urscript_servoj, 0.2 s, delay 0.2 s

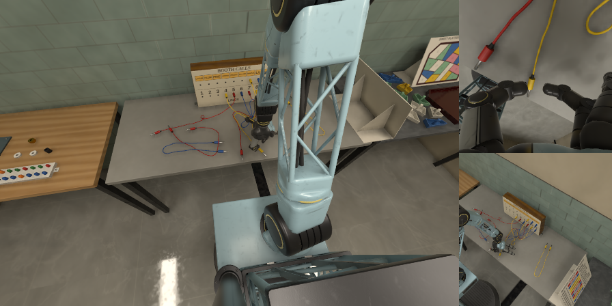R joints -11 23 -16 136 3 23 46, 493 -48 41, -2 -9 -100, 61 -79 5, 26, tips 0 -26 158, 30 125 157, 0 24 160, -30 124 158. Torso joints 494. Base. Camera 8 193 781, 52 -8 -85, -14 -99 0
servoj([-0.1968, 0.4063, -0.2819, 2.3722, 0.0585, 0.3972, 0.8010])
rq_move(211)
set_thumb([0.000, -0.026, 0.158])
set_index([0.030, 0.125, 0.157])
set_middle([0.000, 0.024, 0.160])
set_ring([-0.030, 0.124, 0.158])
set_torso([0.494])
set_base([0.000, 0.000, 0.0000])

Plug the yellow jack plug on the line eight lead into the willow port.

servoj([-0.1741, 0.4562, -0.2587, 2.3889, 0.0786, 0.3301, 0.7843])
set_ring([-0.030, 0.125, 0.157])
